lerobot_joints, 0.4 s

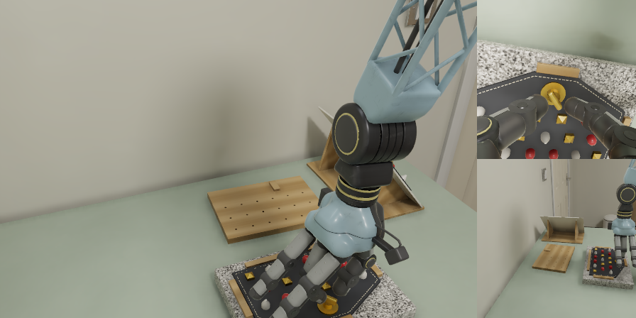R joints 32 38 14 126 -6 18 -99, 549 -145 84, 2 12 -99, 11 99 12, 17, tips 0 -22 176, 30 125 156, 0 19 178, -30 122 159. Torso joints 595. Camera 204 274 640, 71 -49 -52, -57 -82 0
{"j1.pos": 31.8, "j2.pos": 38.2, "j3.pos": 13.7, "j4.pos": 125.6, "j5.pos": -5.8, "j6.pos": 18.4, "j7.pos": -99.1, "grip.pos": 11, "thumb_x.pos": 0.0, "thumb_y.pos": -21.6, "thumb_z.pos": 175.9, "index_x.pos": 30.3, "index_y.pos": 125.2, "index_z.pos": 156.5, "middle_x.pos": 0.0, "middle_y.pos": 19.2, "middle_z.pos": 178.3, "ring_x.pos": -30.3, "ring_y.pos": 122.3, "ring_z.pos": 159.2, "t1.pos": 595.3}

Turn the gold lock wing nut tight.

{"j1.pos": 34.2, "j2.pos": 40.9, "j3.pos": 17.6, "j4.pos": 123.1, "j5.pos": -16.5, "j6.pos": 22.6, "j7.pos": -118.2, "grip.pos": 4, "thumb_x.pos": 0.0, "thumb_y.pos": -15.4, "thumb_z.pos": 175.9, "index_x.pos": 30.3, "index_y.pos": 125.5, "index_z.pos": 156.4, "middle_x.pos": 0.0, "middle_y.pos": 12.1, "middle_z.pos": 178.4, "ring_x.pos": -30.3, "ring_y.pos": 124.3, "ring_z.pos": 157.2, "t1.pos": 596.1}
